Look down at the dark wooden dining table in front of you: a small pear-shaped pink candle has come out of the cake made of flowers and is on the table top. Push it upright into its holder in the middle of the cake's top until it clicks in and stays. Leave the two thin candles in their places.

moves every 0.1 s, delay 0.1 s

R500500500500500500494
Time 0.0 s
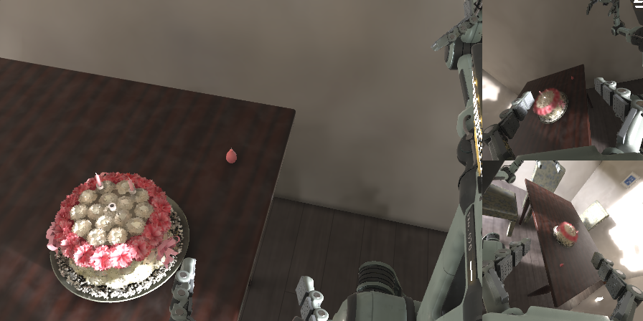C548 R572620439424539448435459564116e632677495 L503622319495528596597525498116e527686245

R497508500
R491519501500500500483
R485531502
R480540502500500500482
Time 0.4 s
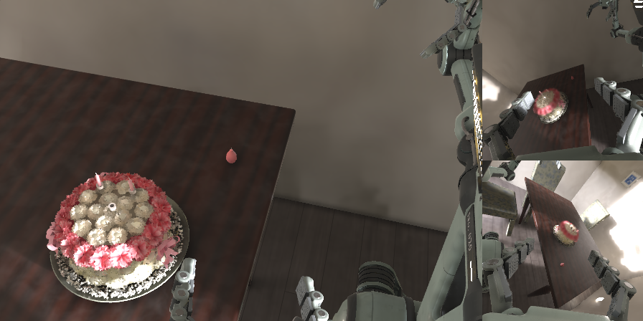C548 R570626439424538448435459564101e629681496 L503622319495528596597525498116e527686245

R476544502
R474544502500500499485
R473543502
R472542503501500500486
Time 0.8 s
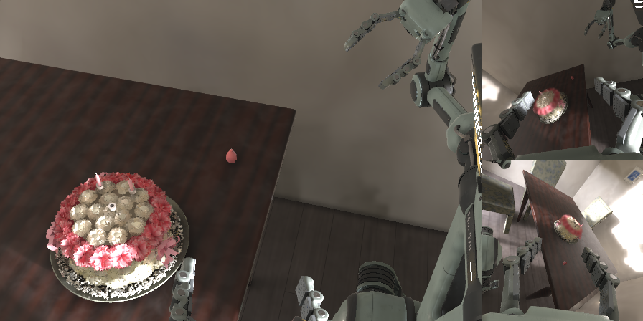C548 R559645440424538447435459564079e618702492 L503622319495528596597525498116e527686245

R471539504500502498500
R470537503499504493487
R470534503499508488500
R470532504498513484488
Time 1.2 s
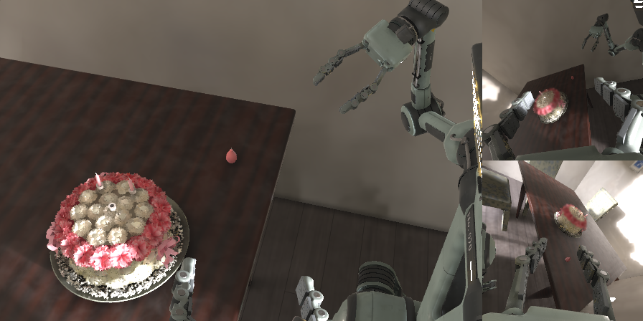C548 R545663441425543450435464567061e614717484 L503622319495528596597525498116e527686245

R470530504497516482500
R469528504497517482500
R470525504497517484500
R472521504498517487500
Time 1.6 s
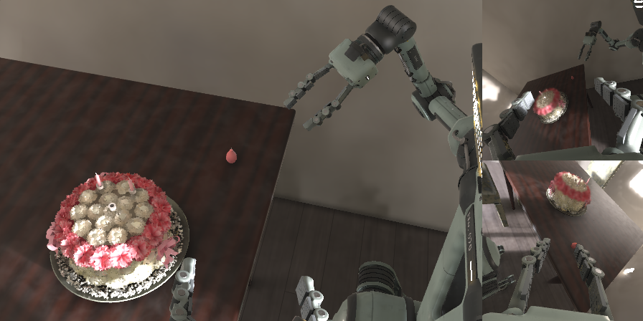C548 R531676442429561465445484582053e620708489 L503622319495528596597525498116e527686245

R474520504498516488500e498459513
R475518505498516489500e483473508
R475517505498516490500e467491502
R475518504498516490500
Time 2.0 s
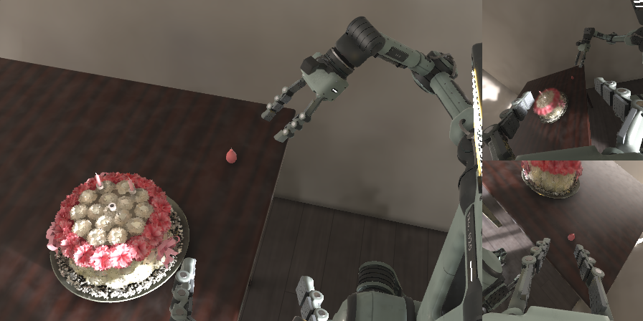C548 R520686444435573480465495593053e618692495 L503622319495528596597525498116e527686245

R473519503499517490500
R475518502500516492500
R481515501500513494500
R489511502500509496500
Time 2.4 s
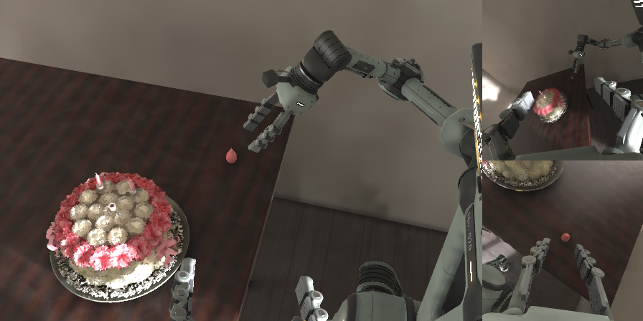C548 R509694444443582493487500599053e598695492 L503622319495528596597525498116e528686245

R495505502500505498500
hold
hold
hold
hold
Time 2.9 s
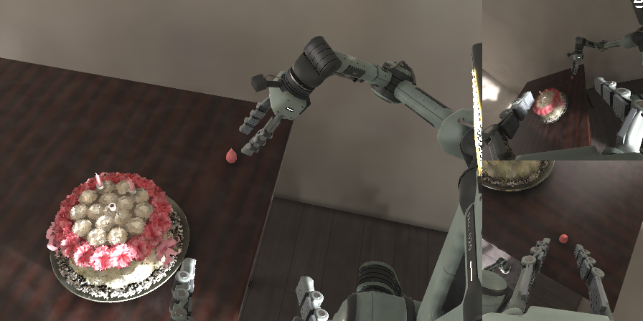C548 R506696445445583496493500600053e593696490 L503622319495528596597525498116e528686245

R494510500500500500497
R486521501500500500488
R481528501
R482528500
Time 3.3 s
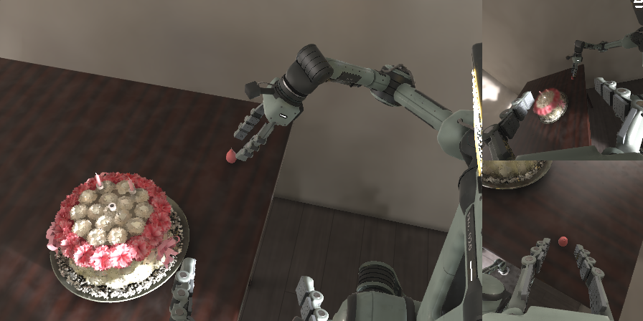C548 R502702445445584496493500600053e593698489 L503622319495528596597525498116e528686245

R487520500
R493510500
R497503500
R499501500
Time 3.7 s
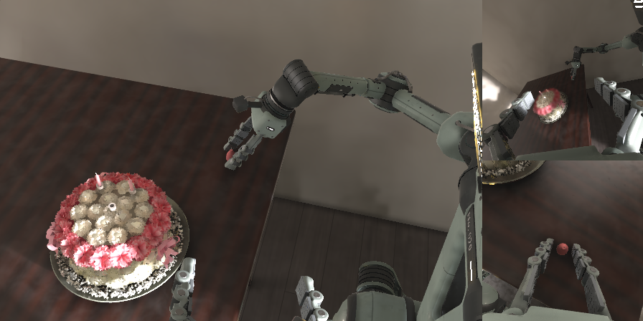C548 R497710445445583496493500600041e592702488 L503622319495528596597525498116e528686245

hold
R500500500500500500472
hold
hold
hold
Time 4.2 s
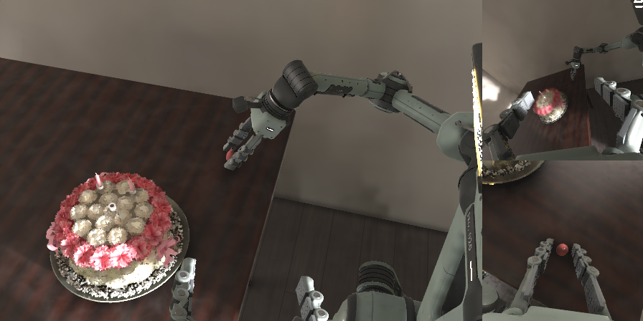C548 R497710445445583496493500600038e592702488 L503622319495528596597525498116e528686245

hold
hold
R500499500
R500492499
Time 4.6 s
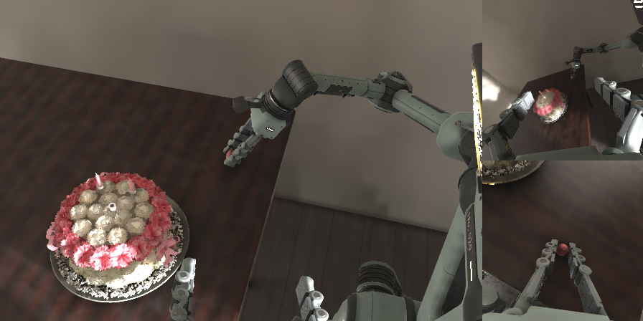C548 R497710445445583496493500600022e592702488 L503622319495528596597525498116e528686245

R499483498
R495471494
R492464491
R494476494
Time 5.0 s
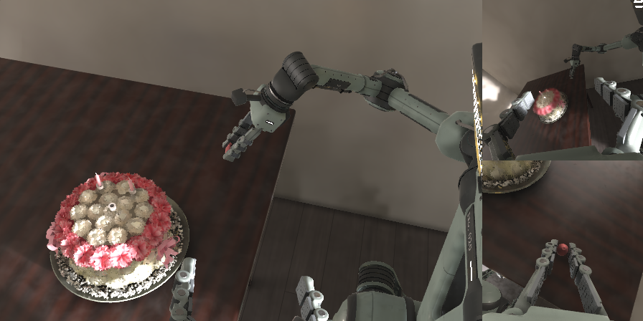C548 R496702444445583496493500600023e587699487 L503622319495528596597525498116e528686245

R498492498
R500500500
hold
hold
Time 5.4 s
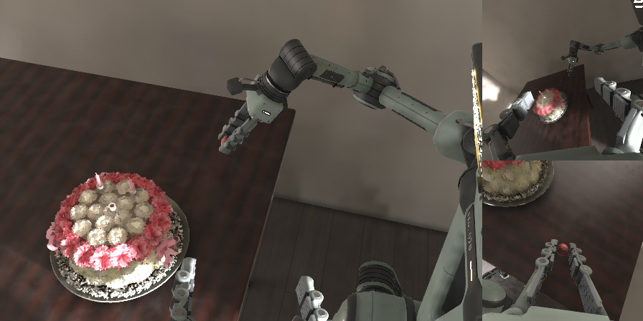C548 R495696442445583496493500600023e582697486 L503622319495528596597525498116e528686245

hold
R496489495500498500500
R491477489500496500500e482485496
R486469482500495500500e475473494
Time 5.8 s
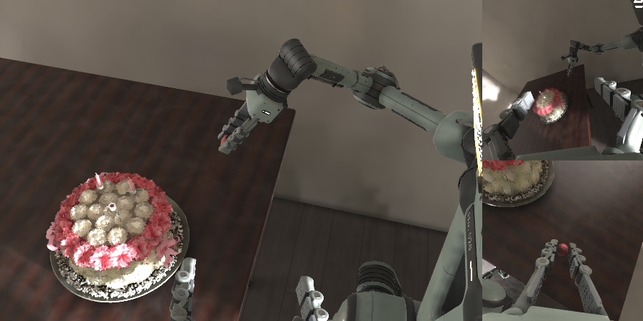C548 R494694441445583495492500600022e580696485 L503622319495528596597525498116e528686245

R482466476500494500500e472466492
R478467472500494500500e469469487
R476470470500494501500e469471483
R474474468500494501500e471472481
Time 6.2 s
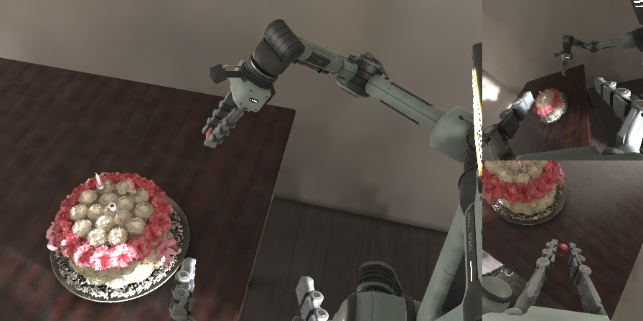C548 R485678429447584490482500598021e564679479 L503622319495528596597525498116e528686245

R473477466500494501500e471477477 Le500500500
R472481464500493501500
R471485463500493501500
R471489463500494501500
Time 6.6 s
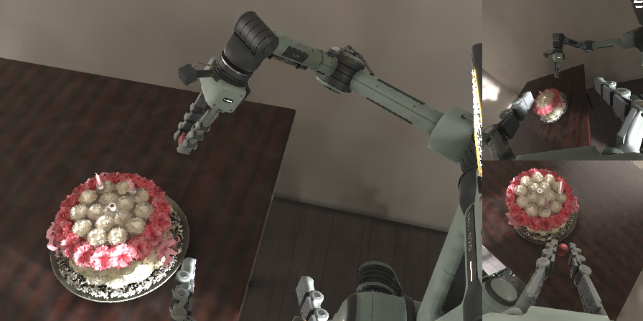C548 R474669416448584486474500596021e554672470 L503622319495528596597525498116e528686245

R471492463500494501500
R472495465500494502500
R474498468500495502500
R479501475499496501500
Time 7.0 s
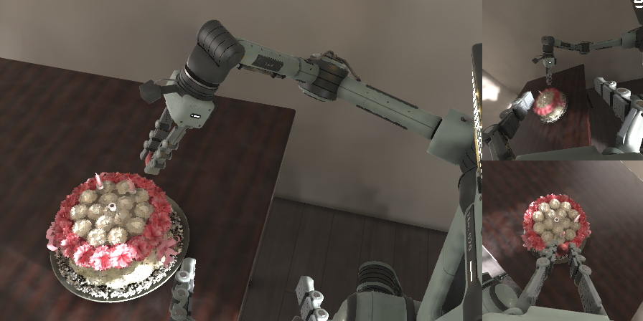C548 R462665399449584482464499593021e543665456 L503622319495528596597525498116e528686245

R485502482499497501500
R493502491
R498502497
R500501500
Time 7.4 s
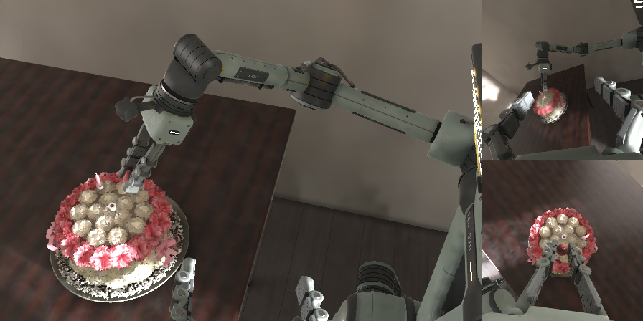C548 R455666391449584479460499592021e539664449 L503622319495528596597525498116e528686245

hold
hold
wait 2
R492500498
R485501496
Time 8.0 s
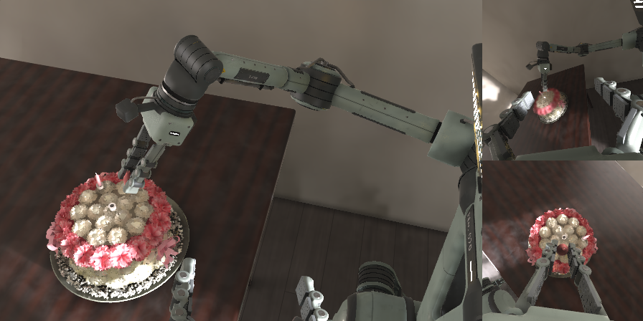C548 R455666391449583479460499592021e539664449 L503622319495528596597525498116e528686245

R482503494501500500500
R482506495
R486511495500500501500
R491514497
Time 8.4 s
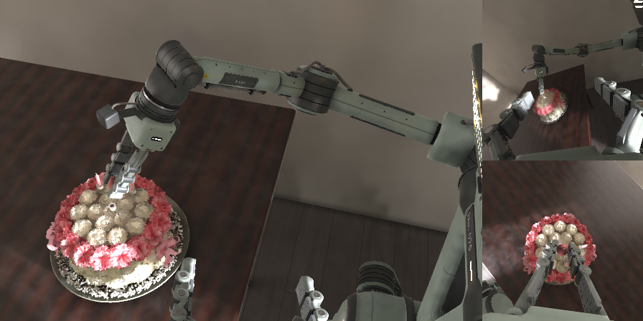C548 R448667389450584479460499592021e537662443 L503622319495528596597525498116e528686245

R496513499
R499510500
R500507501
R500505500
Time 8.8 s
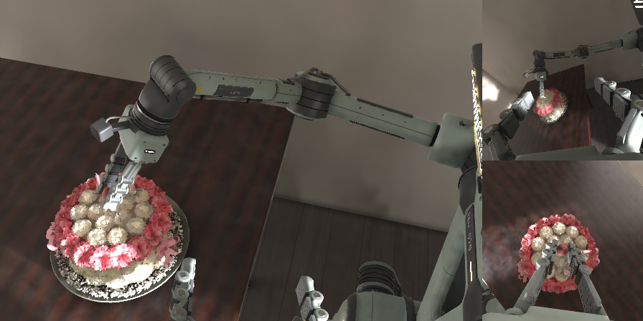C548 R445673388449584479460499592021e536665443 L503622319495528596597525498116e528686245

R500505499
R500505500
R500505500
R500505500
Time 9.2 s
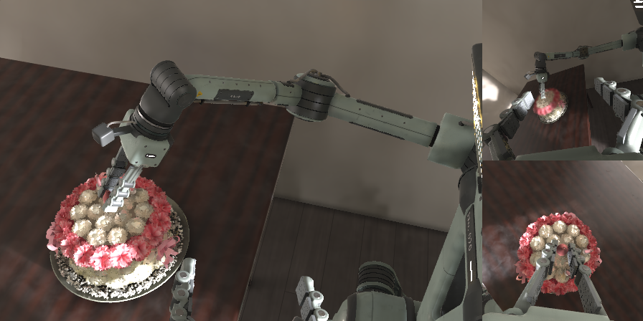C548 R445675388449584479460499592021e536667443 L503622319495528596597525498116e528686245

R500504500
R500504500
hold
hold
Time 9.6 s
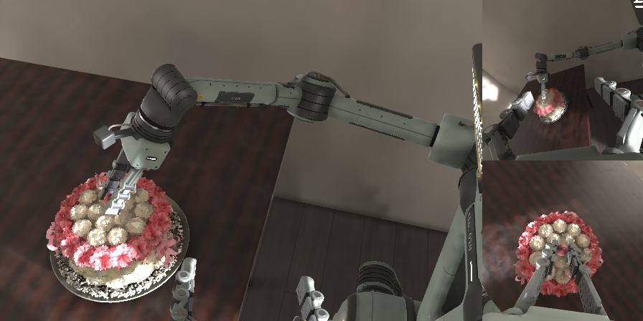C548 R445677388449583479460499592021e537668444 L504622319495528596597525498116e528686245

hold
R500502501500500499514
hold
hold
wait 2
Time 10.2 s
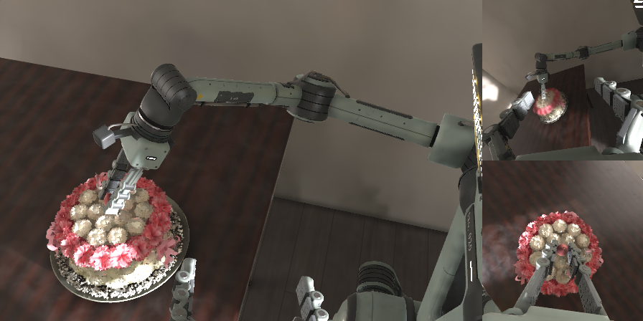C548 R445677388449583479460499592021e537668444 L504622319495528596597525498116e528686245

hold
hold
hold
R500498500
R503490501
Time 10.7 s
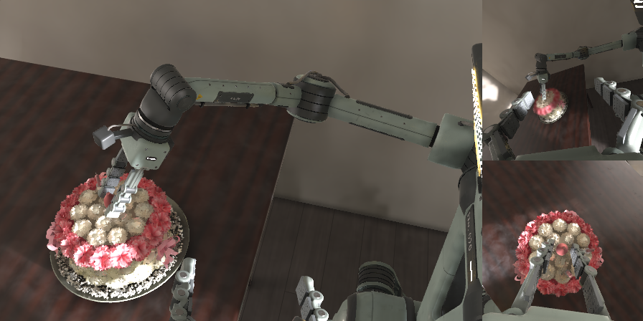C548 R445677388450584479460499592036e537668444 L503622319495528596597525498116e528686245

R507479502
R514468505
R521462509500500500509
R525462511e506485509
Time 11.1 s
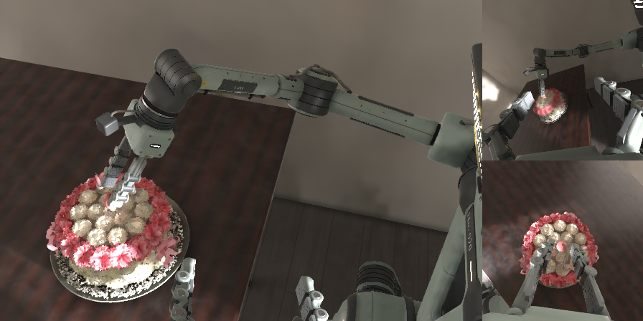C548 R450666390449584479460499592036e538661446 L503622319495528596597525497116e528686245

R525465511500500500514
R523473509
R519479508
R511489504
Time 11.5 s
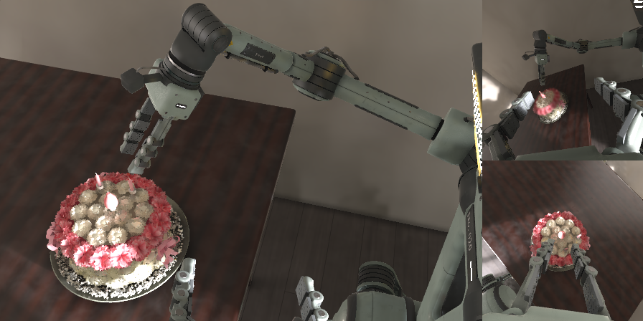C548 R459653394449583479460499592040e540657449 L503622319495528596597525497116e528686245

hold
R500501500
hold
hold
